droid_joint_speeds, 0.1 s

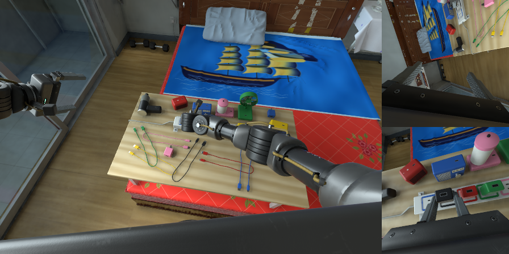R joints 45 2 -77 47 -7 -56 -87, 665 -76 849, 62 -16 -77, -25 -97 0, 37. L joints 70 71 -79 117 -33 -14 -16, 573 328 1172, 66 -43 -62, -35 55 -76, 110. Torso joints 930. Base. Head -5 57. Camera 121 -6 1612, 55 -5 -84, -9 -100 0

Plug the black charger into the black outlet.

[0.00, -0.07, -0.03, -0.18, 0.04, 0.11, 0.00, 0.76, 0.00, 0.00, 0.00, -0.01, 0.00, 0.01, 0.00, 0.00, 0.000, 0.000, 0.000, 0.00, 0.00, 0.00]
